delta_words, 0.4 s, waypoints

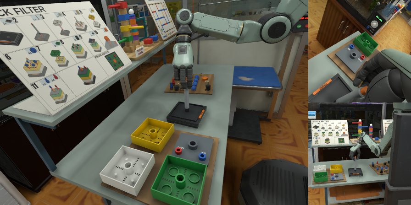R 108 313 675, 1 100 9, -24 9 -97, 26, tips 19 34 149, 31 79 150, 8 79 149, -13 48 80. Base. Camera 494, -6 50 86, 99 12 0

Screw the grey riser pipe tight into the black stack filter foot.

R up 1 ccw 13 close 9t500505500i500495501m500495501r500500501 B500500500
